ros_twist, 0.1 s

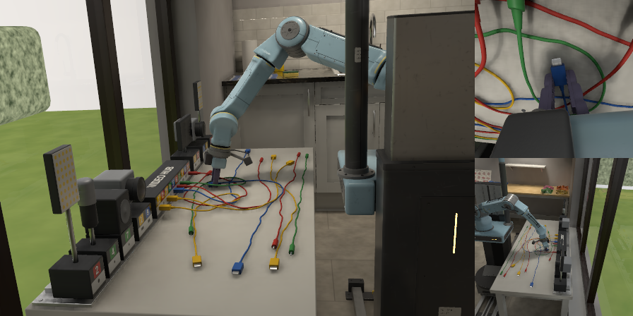R 184 589 17, -7 20 -98, 94 34 0, 18. Base. Camera -1181 291 469, 95 16 -26, 14 -99 -6

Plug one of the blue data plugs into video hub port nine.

twist: {linear: {x: 0.025, y: 0.043, z: 0.131}, angular: {x: 0.07, y: 0.04, z: -0.44}}
gripper: {position: 0.000}
cmd_vel: {linear: {x: 0.000, y: 0.000}, angular: {z: 0.00}}
